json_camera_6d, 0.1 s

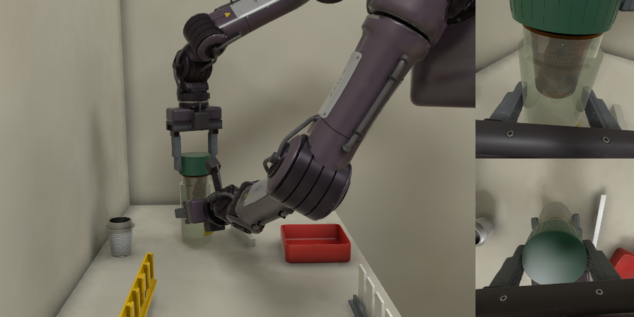R -92 10 1281, 1 98 17, 90 -9 43, 69. L -92 115 1308, -42 12 90, 90 -9 43, 68. Base. Camera 414, -1 -98 -18
{"right": {"position": [-0.092, 0.010, 1.281], "rotation": [-0.438, -0.152, 0.886, 0.899, -0.086, 0.430], "gripper": 0.069}, "left": {"position": [-0.092, 0.115, 1.308], "rotation": [-0.132, -0.989, 0.067, 0.897, -0.091, 0.433], "gripper": 0.068}, "base": [0.000, 0.000, 0.000]}

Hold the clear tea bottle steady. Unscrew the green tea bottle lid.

{"right": {"position": [-0.088, -0.020, 1.282], "rotation": [-0.422, -0.169, 0.891, 0.907, -0.073, 0.416], "gripper": 0.059}, "left": {"position": [-0.092, 0.114, 1.307], "rotation": [-0.132, -0.989, 0.072, 0.897, -0.088, 0.433], "gripper": 0.099}, "base": [0.000, 0.000, 0.000]}
